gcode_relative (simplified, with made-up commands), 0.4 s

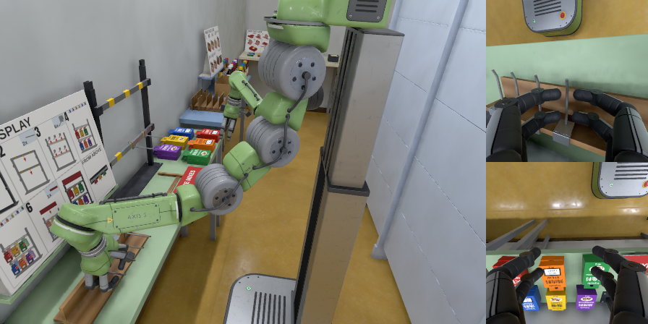R 330 -459 120, 17 0 -99, 0 100 0, 79, tips 18 -48 147, 18 47 147, -18 47 147, -18 -47 147. L 482 353 32, 0 -34 -94, 4 94 -34, 15, tips 18 15 131, 18 -16 130, -18 -16 131, -18 15 130. Base. Camera 97 903 698, 10 -88 -47, -99 -14 6

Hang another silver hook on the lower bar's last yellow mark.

T1 G91 G1 X0.0 Y0.0 Z0.0 A0.0 B0.0 C0.0 S78.8
T2 G91 G1 X-0.2 Y-0.7 Z-1.9 A0.0 B0.0 C0.0 S9.7
T2 M100 (thumb) 0.0 -4.4 0.0
T2 M100 (index) 0.0 3.6 0.1
T2 M100 (middle) 0.0 3.4 0.0
T2 M100 (ring) 0.0 -3.6 0.1
